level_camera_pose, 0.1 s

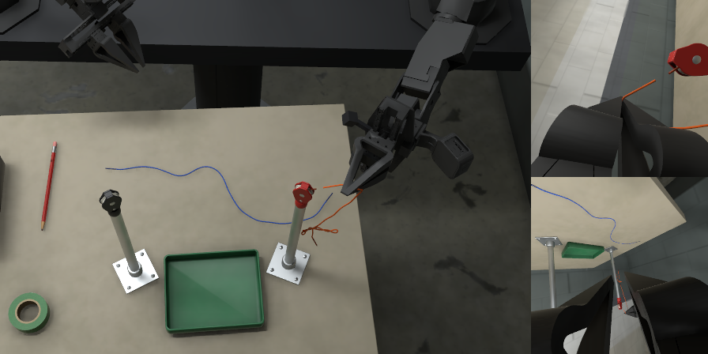R -170 995 703, 68 48 -55, 61 5 79, 14. L 146 833 402, -54 -7 -84, 0 100 -8, 0. Camera 1178, 4 89 45, 100 -4 0
R458749426568548445561505579014 L536708351446493416500600492000

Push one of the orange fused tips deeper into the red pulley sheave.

hold
